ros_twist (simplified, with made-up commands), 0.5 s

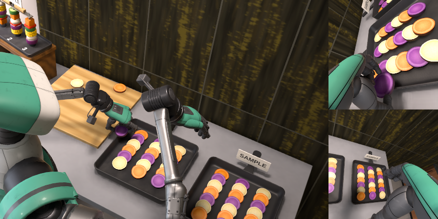R 436 -155 396, 0 0 -100, 100 0 0, 96, tips 15 -12 123, 21 106 124, 4 106 125, -13 107 122, -28 104 102. L 459 212 55, 11 10 -99, -79 61 -3, 31, tips 16 -15 111, 16 -78 110, 6 -45 63, -10 -42 56, -22 -41 51. Base. Camera -120 -788 1278, 44 58 -68, 85 -52 10

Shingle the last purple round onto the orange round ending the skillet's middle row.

right_twist: {linear: {x: 0.000, y: 0.000, z: 0.000}, angular: {x: 0.00, y: 0.00, z: 0.00}}
right_gripper: {position: 0.096}
right_thumb: {thumb_x: 0.000, thumb_y: 0.000, thumb_z: 0.000}
right_index: {index_x: 0.000, index_y: 0.000, index_z: 0.000}
right_middle: {middle_x: 0.000, middle_y: 0.000, middle_z: 0.000}
right_ring: {ring_x: 0.000, ring_y: 0.000, ring_z: 0.000}
right_little: {little_x: 0.000, little_y: 0.000, little_z: 0.000}
left_twist: {linear: {x: -0.058, y: -0.228, z: -0.002}, angular: {x: 0.09, y: -0.08, z: -0.28}}
left_gripper: {position: 0.016}
left_thumb: {thumb_x: 0.000, thumb_y: 0.000, thumb_z: 0.000}
left_index: {index_x: 0.000, index_y: 0.000, index_z: 0.000}
left_middle: {middle_x: 0.000, middle_y: 0.000, middle_z: 0.000}
left_ring: {ring_x: 0.000, ring_y: 0.000, ring_z: 0.000}
left_little: {little_x: 0.000, little_y: 0.000, little_z: 0.000}
cmd_vel: {linear: {x: 0.000, y: 0.000}, angular: {z: 0.000}}
